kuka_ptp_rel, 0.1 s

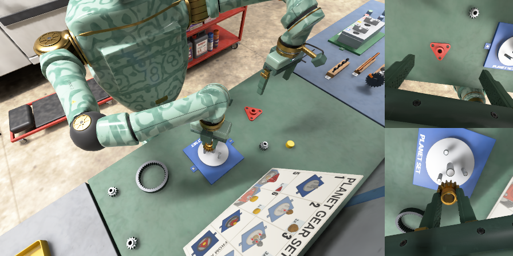R joints 92 6 -85 83 -134 115 -86, 471 27 141, 0 0 -100, 83 56 0, 25. L joints 118 60 -100 108 141 -116 87, 448 303 240, 0 1 -100, 0 -100 -1, 110. Torso joints 338. Base. Camera 703 -162 690, -48 27 -84, 54 84 -4

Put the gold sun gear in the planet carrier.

R: PTP_REL {A1 -0.07, A2 -0.95, A3 0.13, A4 -0.40, A5 0.17, A6 -0.22, A7 0.34}
R: GRIP(0.0)
